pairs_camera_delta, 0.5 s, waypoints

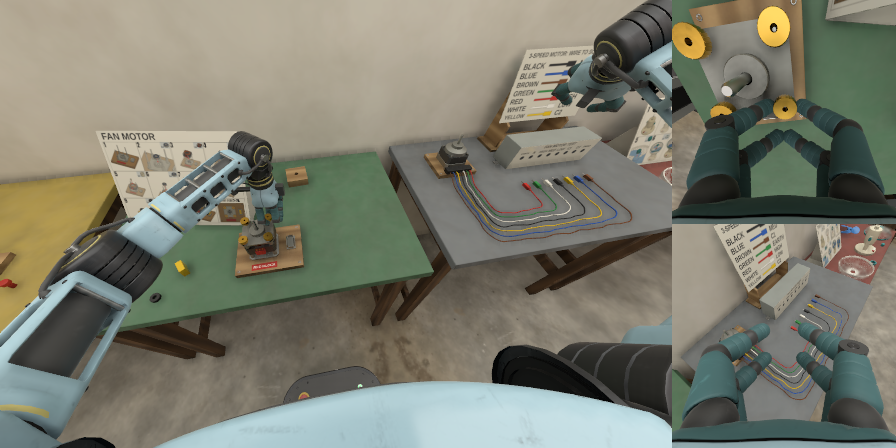R 518 -266 460, 58 -11 81, 71 56 -43, 28, tips 18 -22 131, 19 22 131, -19 22 131, -19 -23 131. L -180 -21 650, 0 61 80, -4 -79 61, 20, tips 19 19 131, 19 -17 131, -19 -7 127, -19 7 127. Base. Camera 1444, 0 -61 -79

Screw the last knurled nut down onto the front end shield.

R: position x=+0 y=+0 z=+0 grip=-1 thumb thumb_x=+0 thumb_y=+0 thumb_z=+0 index index_x=+0 index_y=+0 index_z=+0 middle middle_x=+0 middle_y=+0 middle_z=+0 ring ring_x=+0 ring_y=+1 ring_z=+0 | L: position x=-3 y=-8 z=+6 rotation rx=-0.1 ry=-20.0 rz=-25.9 grip=+9 thumb thumb_x=+0 thumb_y=+3 thumb_z=+0 index index_x=+0 index_y=-4 index_z=+0 middle middle_x=+0 middle_y=-3 middle_z=+0 ring ring_x=+0 ring_y=+3 ring_z=+0 | base forward=+0 left=+0 turn_left=+0.0
